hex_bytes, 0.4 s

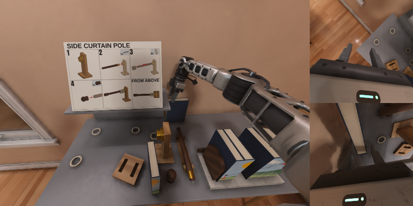R 102 370 546, -26 97 -2, 7 0 -100, 54. L -469 253 85, -30 87 40, 80 0 60, 54. Base. Head -17 37. Camera 1357, 0 60 80, 100 0 0

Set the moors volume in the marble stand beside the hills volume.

80C7FAA9080080080082B800800800800800800835800800800800800
